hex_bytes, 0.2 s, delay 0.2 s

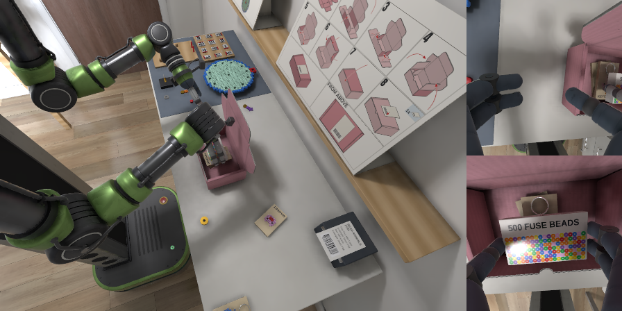R -44 637 424, 15 99 4, 34 -1 -94, 94, tips 0 -55 145, 12 57 147, -12 57 147. L -104 605 606, 39 92 -7, 33 -21 -92, 46, tips 0 32 129, 12 -31 130, -12 -31 130. Base. Camera 723, 3 85 53, 100 -3 0

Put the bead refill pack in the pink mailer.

7F57FE84E8008008005DC800800800800800800800800800800800800800800800A19800800800800800800800800800800800800
